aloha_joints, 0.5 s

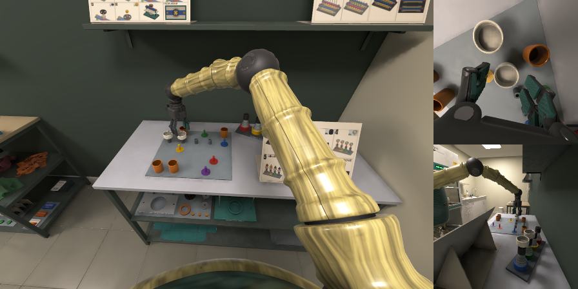R joints 113 4 41 61 -43 -66 3, 935 17 108, 0 0 -100, 55 -83 0, 72. Torso joints 636. Base. Head -13 40. Camera 134 -19 644, 75 -17 -64, -22 -98 0
[1.972, 0.064, 0.714, 1.072, -0.747, -1.149, 0.052, 0.64, 0.636, 0.000, 0.000, 0.000, -0.224, 0.700]

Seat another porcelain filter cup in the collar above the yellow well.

[1.965, 0.070, 0.726, 1.074, -0.763, -1.149, 0.060, 0.64, 0.635, 0.000, 0.000, 0.000, -0.223, 0.700]
